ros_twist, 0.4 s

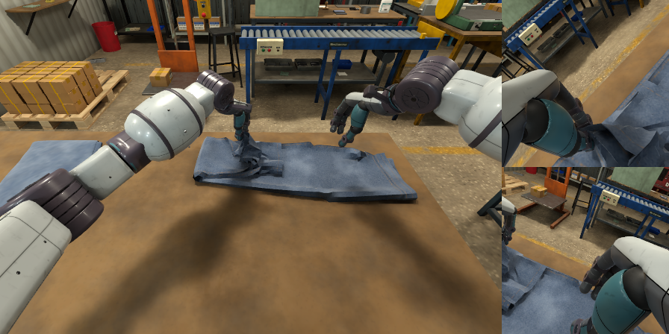R 794 -258 189, 5 25 -97, 100 3 6, 41, tips 21 27 153, 30 89 154, 6 88 155. L 947 37 77, 0 0 -100, -94 35 0, 0, tips 21 -53 154, 31 -67 156, 7 -58 153. Base. Head 0 43. Camera 221 0 593, 73 0 -68, 0 -100 0

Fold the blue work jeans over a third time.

right_twist: {linear: {x: -0.016, y: -0.106, z: 0.005}, angular: {x: -0.29, y: 0.01, z: 0.50}}
right_gripper: {position: 0.041}
right_thumb: {thumb_x: 0.000, thumb_y: 0.000, thumb_z: 0.000}
right_index: {index_x: 0.000, index_y: 0.000, index_z: 0.000}
right_middle: {middle_x: 0.000, middle_y: 0.000, middle_z: 0.000}
left_twist: {linear: {x: 0.000, y: 0.000, z: 0.000}, angular: {x: 0.00, y: 0.00, z: 0.00}}
left_gripper: {position: 0.000}
left_thumb: {thumb_x: 0.000, thumb_y: 0.000, thumb_z: 0.000}
left_index: {index_x: 0.000, index_y: 0.000, index_z: 0.000}
left_middle: {middle_x: 0.000, middle_y: 0.000, middle_z: 0.000}
cmd_vel: {linear: {x: 0.000, y: 0.000}, angular: {z: 0.000}}
head: {pan: 0.00, tilt: 0.00}
